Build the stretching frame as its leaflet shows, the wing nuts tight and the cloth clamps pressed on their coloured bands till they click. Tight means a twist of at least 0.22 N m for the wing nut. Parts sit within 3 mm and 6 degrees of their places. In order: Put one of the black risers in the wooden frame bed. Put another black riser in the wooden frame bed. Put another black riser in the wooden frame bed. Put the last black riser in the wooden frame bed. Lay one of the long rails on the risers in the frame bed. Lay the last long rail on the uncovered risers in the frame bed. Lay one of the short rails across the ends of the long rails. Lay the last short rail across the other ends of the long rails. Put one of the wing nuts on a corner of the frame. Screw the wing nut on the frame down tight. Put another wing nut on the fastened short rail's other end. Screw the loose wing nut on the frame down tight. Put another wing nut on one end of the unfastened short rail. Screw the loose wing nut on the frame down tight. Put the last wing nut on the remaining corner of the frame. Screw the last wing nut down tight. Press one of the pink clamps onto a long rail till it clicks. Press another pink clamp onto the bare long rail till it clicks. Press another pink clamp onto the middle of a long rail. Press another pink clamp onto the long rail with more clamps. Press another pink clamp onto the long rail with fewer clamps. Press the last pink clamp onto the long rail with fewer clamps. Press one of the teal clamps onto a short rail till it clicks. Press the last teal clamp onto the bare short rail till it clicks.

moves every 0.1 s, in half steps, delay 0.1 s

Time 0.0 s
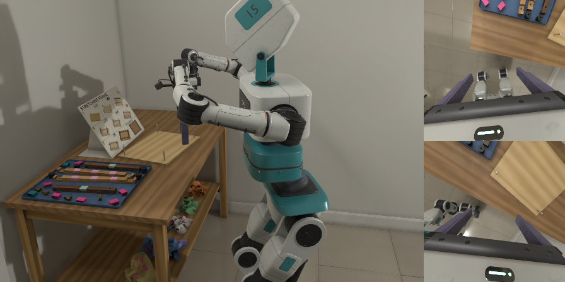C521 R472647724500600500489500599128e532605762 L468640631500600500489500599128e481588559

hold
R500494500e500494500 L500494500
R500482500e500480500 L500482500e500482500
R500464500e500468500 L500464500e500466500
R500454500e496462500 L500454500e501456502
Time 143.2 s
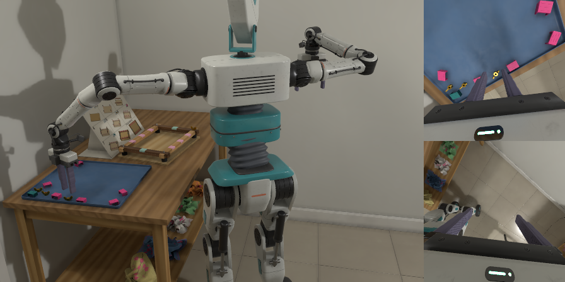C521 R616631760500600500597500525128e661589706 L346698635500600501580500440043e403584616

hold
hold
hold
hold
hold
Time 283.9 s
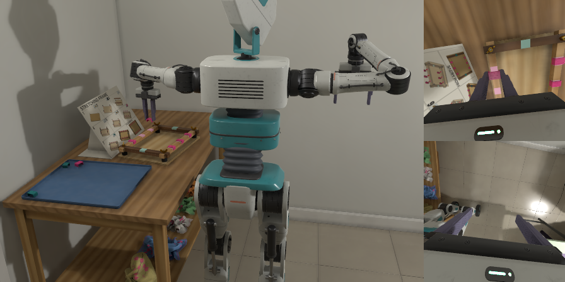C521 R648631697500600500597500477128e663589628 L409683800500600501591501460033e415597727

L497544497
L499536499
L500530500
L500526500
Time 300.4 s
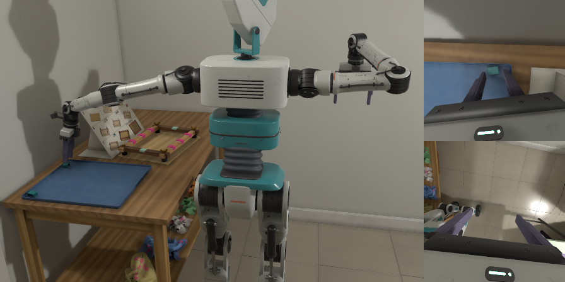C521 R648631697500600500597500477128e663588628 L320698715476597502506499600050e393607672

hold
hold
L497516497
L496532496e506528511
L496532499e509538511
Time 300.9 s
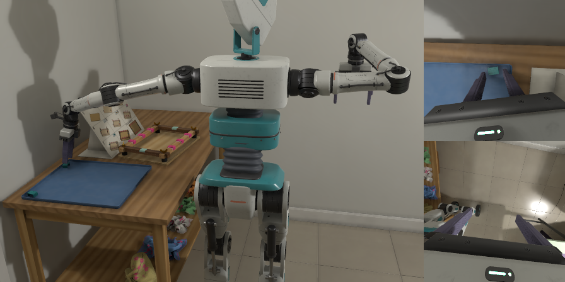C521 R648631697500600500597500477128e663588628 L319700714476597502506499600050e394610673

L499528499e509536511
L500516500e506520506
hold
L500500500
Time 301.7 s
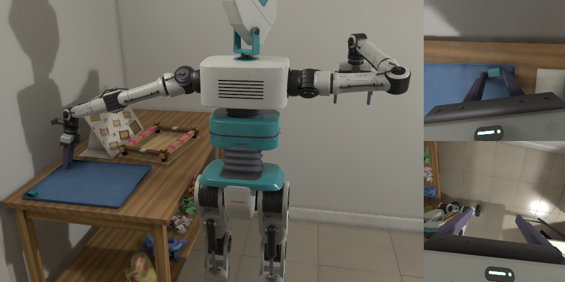C521 R648631697500600500597500477128e663589628 L319705714476597502506499600040e395615674

L500500500500500500461
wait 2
L500496500
L500480500
L503460500
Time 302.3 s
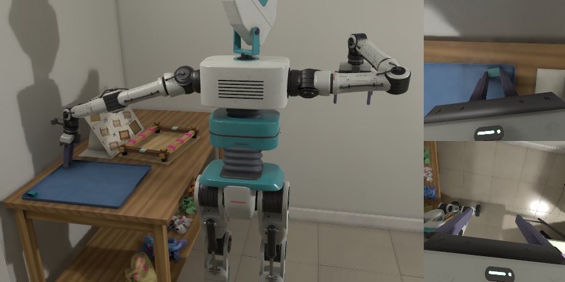C521 R648631697500600500597500477128e663589628 L319704714476597502506499600033e395614673

L521446499e496478451
L542444497500502500500
L566458496
L588476497500504500500
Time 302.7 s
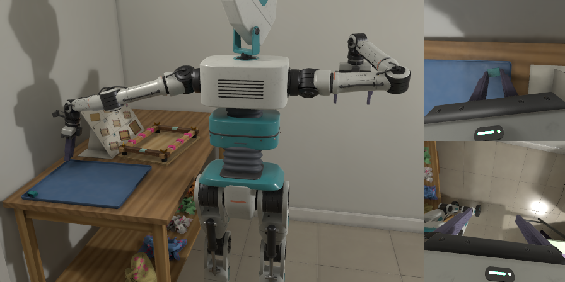C521 R648631697500600500597500477128e663588628 L325693714475597503507499600033e395609659

L598484501499506499500
L602488502500506497500e515496442
L602488508500506497500e515502453
L602488511500506497500e513500465
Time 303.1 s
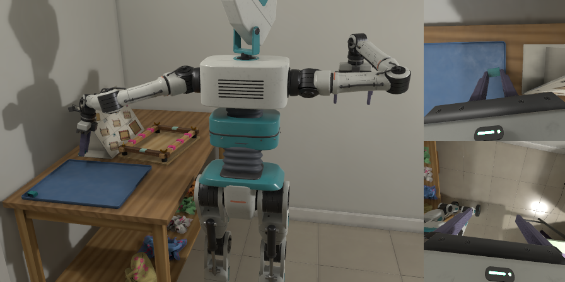C521 R648631697500600500597500477128e663588628 L346689714475597504511499599033e398608646

L600488515500506497500e508498477
L600488518500506497500e506498486
L599486522500506497500e501498496
L598486527499506499500e496498510
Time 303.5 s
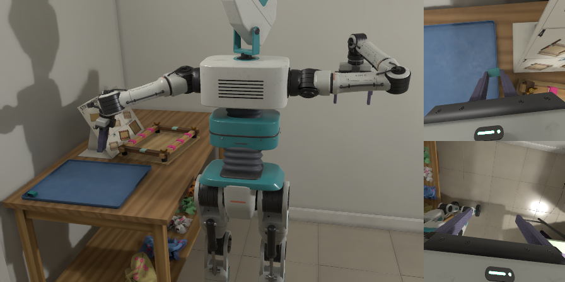C521 R648631697500600500597500477128e663588628 L367686718475597505516499599033e399607642

L596488534499506499500e492500520
L593488539500506497500e487498533
L589492544500506497500e485500544
L588496548500506497500
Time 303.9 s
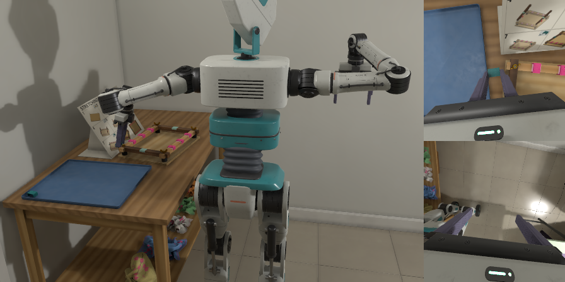C521 R648631697500600500597500477128e663588628 L388683725476597506520499598033e397607649

L585498553500506500500
L582500556500508500500
L579500562501508499500
L574498568500506497500
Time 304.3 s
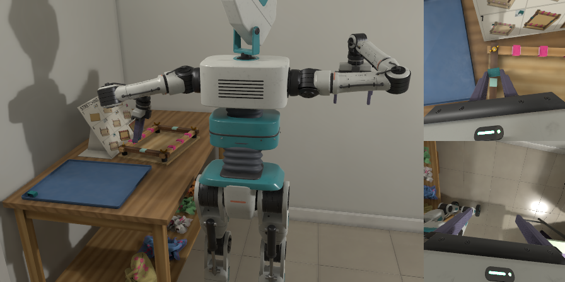C521 R648631697500600500597500477128e663588628 L406683737476597507525500597033e393603667

L568498570499506499500
L567500575501508499500
L564500578501508499500
L558498580501506499500
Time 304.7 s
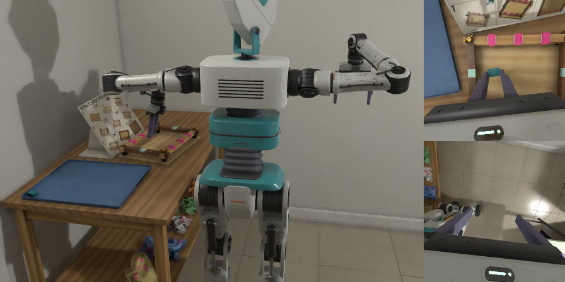C521 R648631697500600500597500477128e663588628 L421682753476597508530500596033e395595692

L554498585501506499500
L550498586501506499500
L547498589501506499500
L544498589500506500500
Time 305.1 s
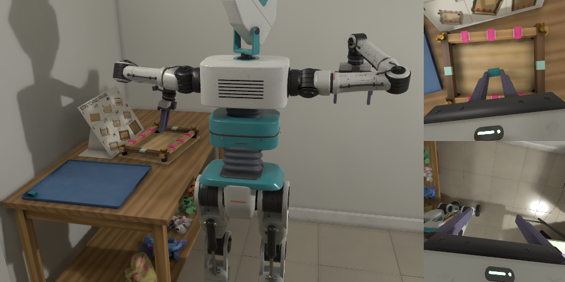C521 R648631697500600500597500477128e663588628 L433682771477597509534500594033e404590714

L540498590500508500500
L536500592503506500500
L531498590503506500500
L526498582503506500500
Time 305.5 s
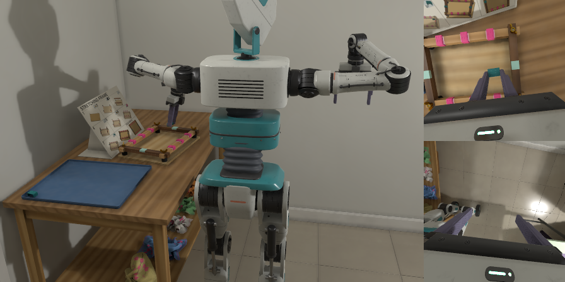C521 R648631697500600500597500477128e663588628 L441682791478597509538500593033e418589729

L519498566
L511500548
L506500525500502500500
L503500508500502500500
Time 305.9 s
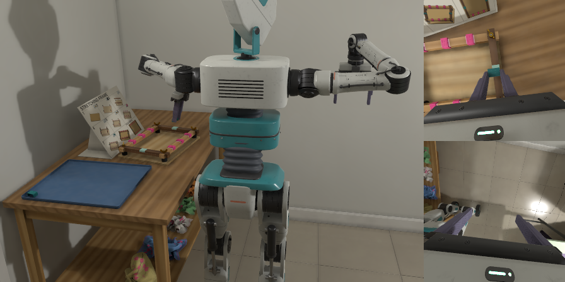C521 R648631697500600500597500477128e663588628 L445682804478597510540500592033e426591736

hold
hold
hold
hold
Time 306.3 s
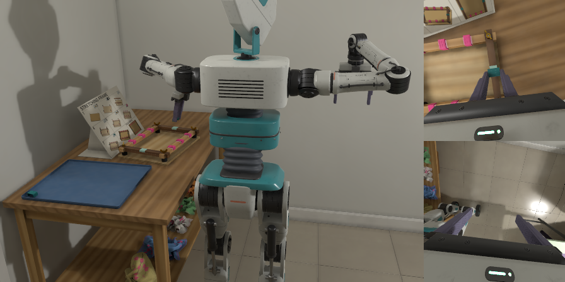C521 R648631697500600500597500477128e663588628 L445682804478597510540499591033e426591736

hold
L496518499
L493536499e504508501
L494542500
L496538501500498500500
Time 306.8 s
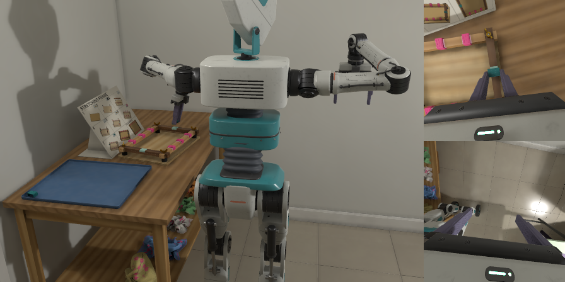C521 R648631697500600500597500477128e663588628 L444688804478597510540500592033e427593736

L497534500
L500528500
L500524500
L500522500
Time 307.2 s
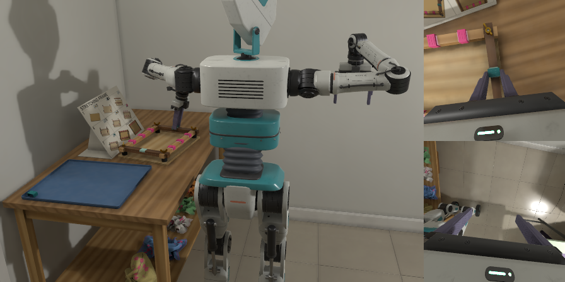C521 R648631697500600500597500477128e663588628 L444694804478597510539500592033e428596737

L500514500
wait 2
L497514500500500500514
L497514500500500500513
hold
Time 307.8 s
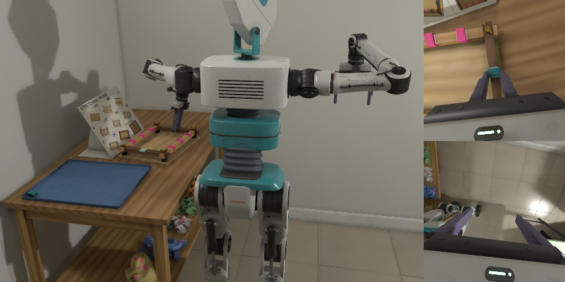C521 R648631697500600500597500477128e663588628 L444694804478597510539499592033e428597737

hold
L501504501
hold
L501486499501502501500
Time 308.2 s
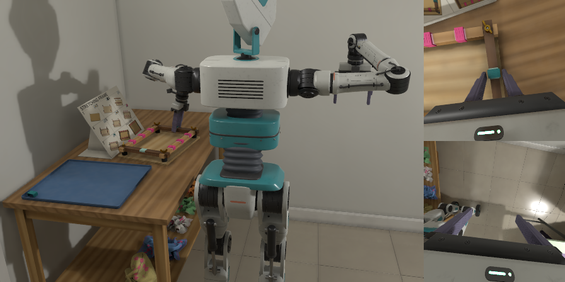C521 R648631697500600500597500477128e663588628 L444696804478597510539499592046e429597737

L500466500503500506500
L493450490504500507500
L486440472e466466477
L472452449499502501500e448470459
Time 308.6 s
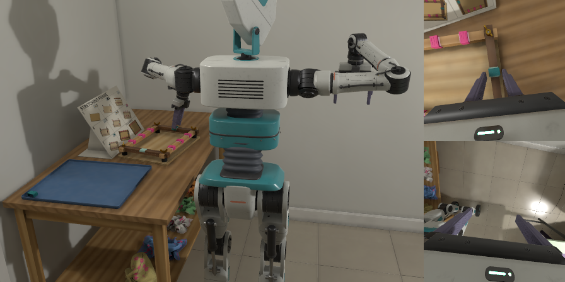C521 R648631697500600500597500477128e663588628 L443688803474596513540499592046e424592734

L457478427e436484445
L447498414500502500500e428492428
L446502410500504500500
L445502411
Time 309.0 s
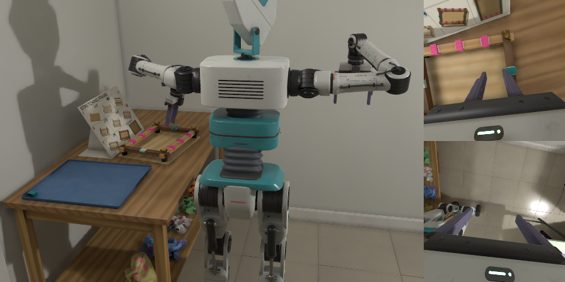C521 R648631697500600500597500477128e663590628 L434684787475596514542498591046e408590719

L440502415497502500500
L437502418497502500500
L435502418499504501500
L432502421e463522393
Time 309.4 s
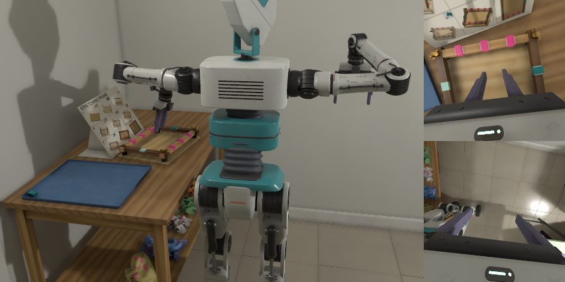C521 R648631697500600500597500477128e663589628 L421684768475596514544499590046e396595697

L430502422499502501500e473518394
L428502425497502500500
L425502428497504500500
L423500432
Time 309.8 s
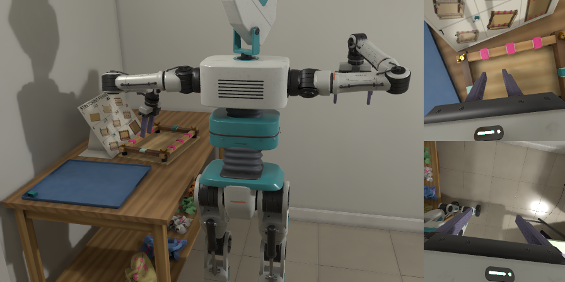C521 R648631697500600500597500477128e663588628 L405684751475596514546499589046e392599673

L421500432500502500500
L419500437500504500500
L416500439e515506422
L414502442500502503500e517504435
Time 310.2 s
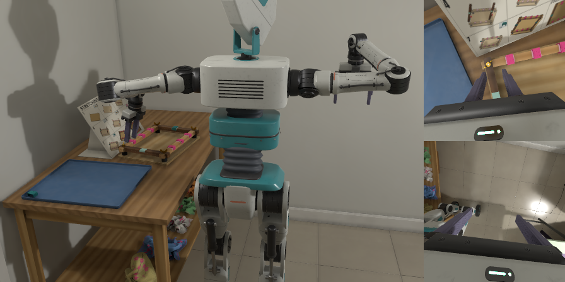C521 R648631697500600500597500477128e663588628 L388684737476596515549499587046e395600653

L412502447500502503500e517502443
L409506449499504501500e514500458
L411512454500504500500e511504472
L409516455e508504480
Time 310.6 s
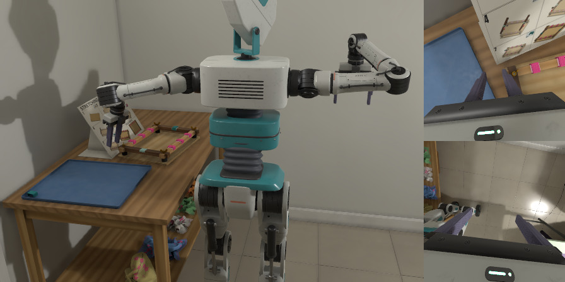C521 R648631697500600500597500477128e663588628 L368685726476596515551499586046e398601643

L408518459500502500500e503504494
L405518462499504501500e500508503
L405518465500504503500
L404518466
